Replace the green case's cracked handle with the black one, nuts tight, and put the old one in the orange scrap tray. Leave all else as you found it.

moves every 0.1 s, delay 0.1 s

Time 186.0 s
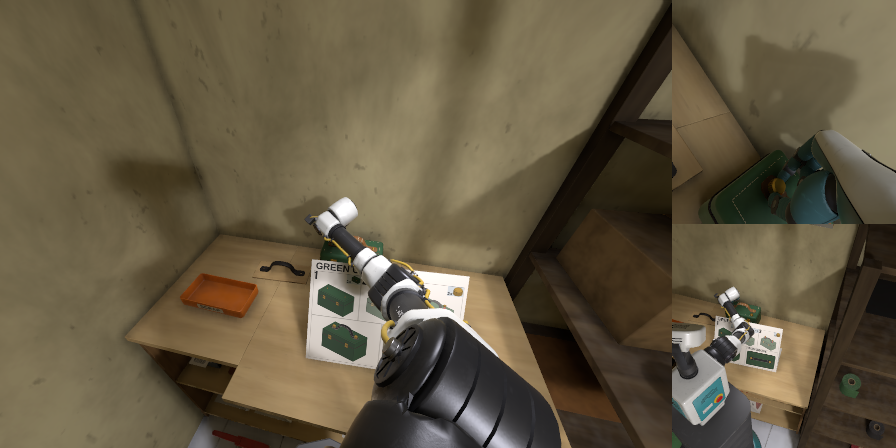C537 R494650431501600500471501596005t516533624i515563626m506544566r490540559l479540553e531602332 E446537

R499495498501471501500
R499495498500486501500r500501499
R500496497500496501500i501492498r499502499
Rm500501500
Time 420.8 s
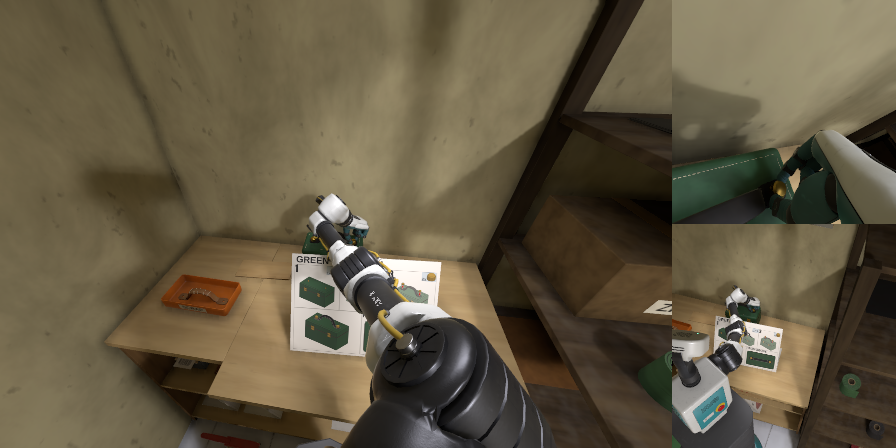C537 R514651433501600500579499561006t514532624i516561625m506545563r490542556l478541551e511594337 E446537

hold
Rt503510497i501493497r500501499
Rt501503499i500498499r500501500
R501497498500498501500t500499500i500501500r500499500
R501497498500488501500t500497500i500503500r500499500
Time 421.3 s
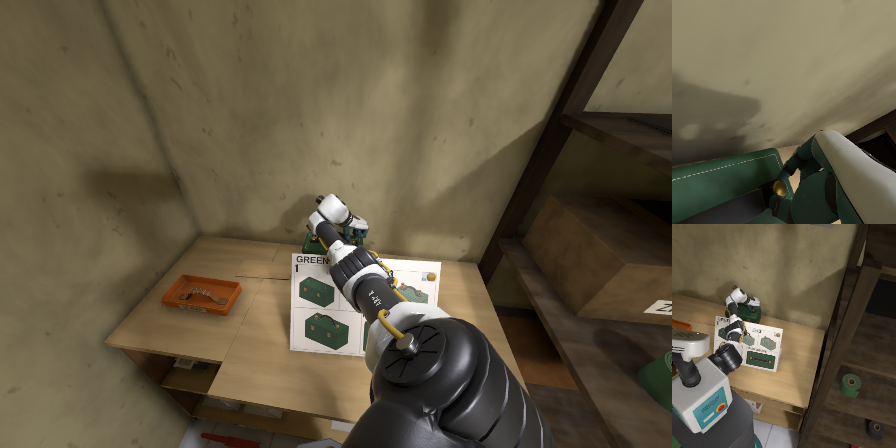C537 R514651433501600500579499561007t514532624i516561624m506545563r490542556l478541551e510594338 E446537

R501497498500476500500t500497500i500503500
R501498497500469500500
R501498497500464500500i500501500
R500498497500455500500t501499500i500501500m500499503r500499502l500499502
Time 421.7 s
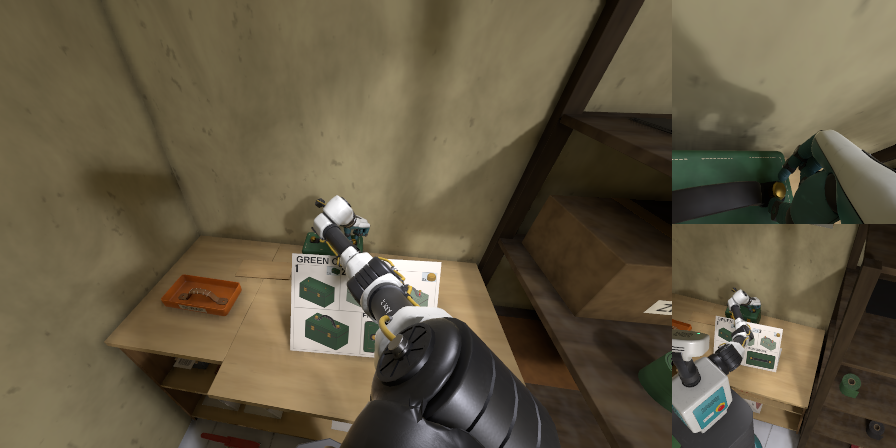C537 R514650433501600500561499579012t514528624i516564625m506545563r490541556l478541551e522600334 E446537

R499498497499447500500m500500506r500499506l500499503
R499498497499446500500t501499501i499502501m500500506r500499505
R500497498500452501500m500500503l501499505
R500497498500457501500m500498504r500500502
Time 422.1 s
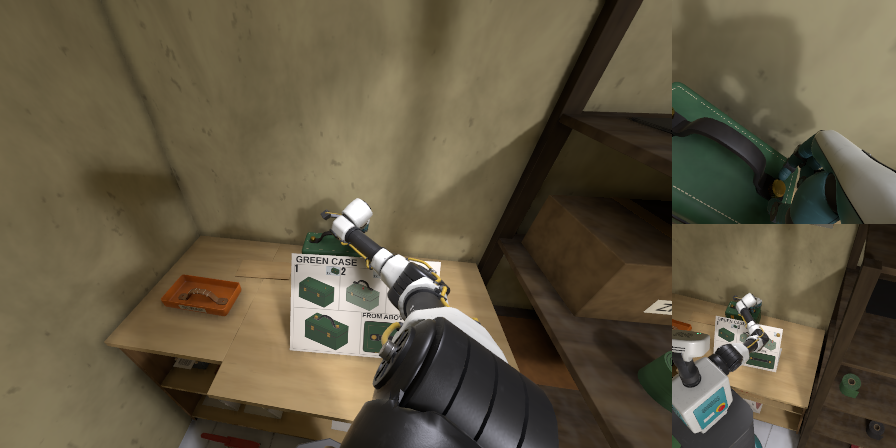C537 R514651433502600500502500600013t514527624i516566625m506545568r490540561l478540554e542599332 E446537

R500497499500462501500t501499500m500499504r500500502l501499504
R500498499500465501500m500499504r500500502l500500502
R500498499500467501500r500500502l500500502
R499498498500476501500m500500502r500500502
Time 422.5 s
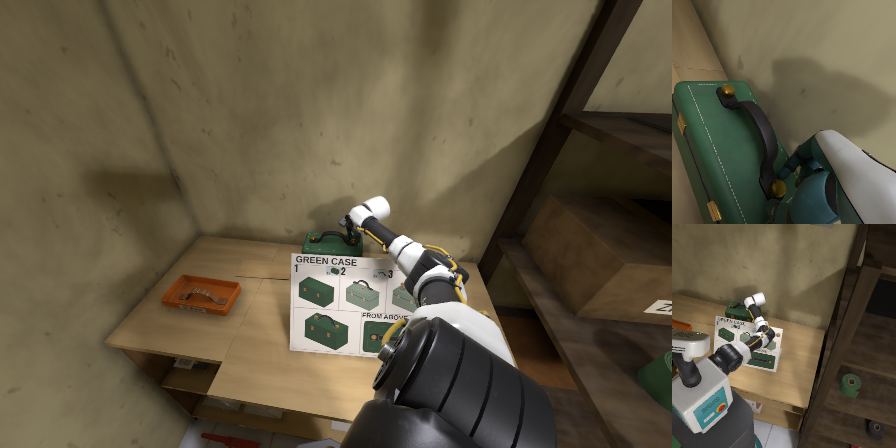C537 R514651433501600500451501587014t515526625i515567626m506543572r490540563l479539558e548592335 E446537

R499497498500487500500r500500502
R499497497500496500500m500501501
R500497497
hold
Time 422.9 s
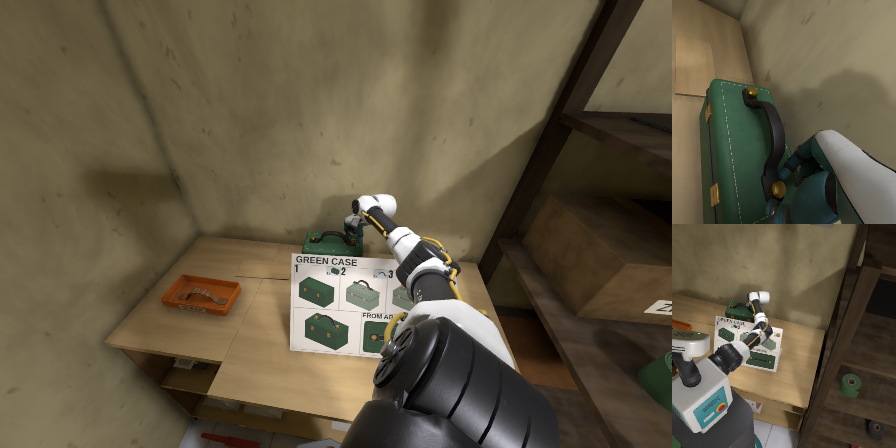C537 R514651433501600500433500574014t515526625i515567626m507543574r490540566l479539560e544589337 E446537

Rt500506500i500494500
hold
R500498498i501494500
Rt499505500i500498500
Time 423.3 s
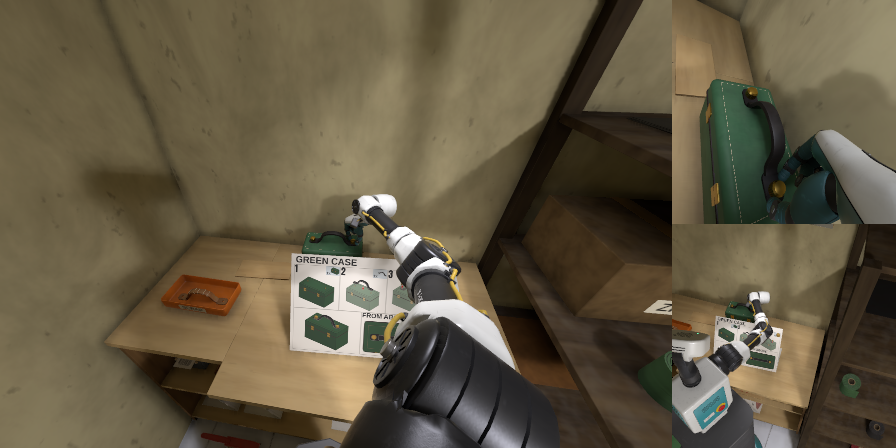C537 R514651433500600500433500574009t515530625i515563626m507544574r490540566l479539560e544589337 E446537

R500498497500501500500t500503499i501496499
Rt500508497i501491497m500500498r500500499l500500498
R500498498500504500500t501513496i502485495m500500497r500500497
R500498498500513500500t501514496i502484495m500500497l501500497
